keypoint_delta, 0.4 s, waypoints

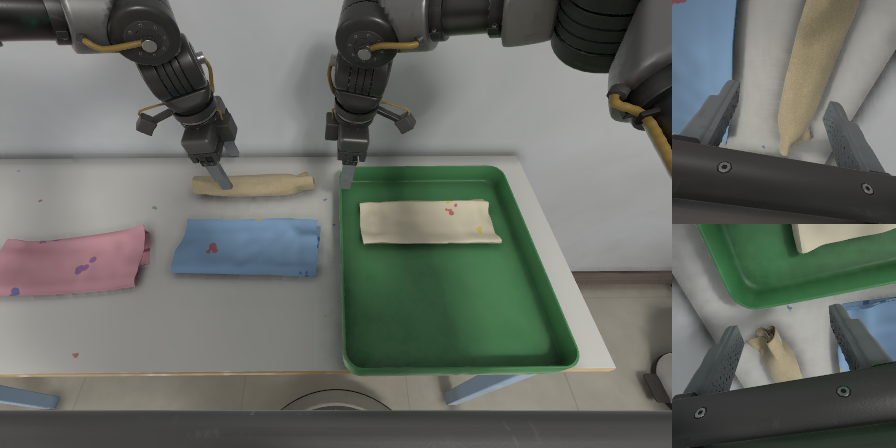R 17 454 455, -10 99 6, 1 6 -100, 76. L -208 454 453, 10 99 6, -1 -6 100, 74. Base. Head 0 55. Camera 566, 0 82 57, 100 0 0

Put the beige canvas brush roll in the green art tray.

R414530544500503499500499490 L409531544501502498500497489 B500500500
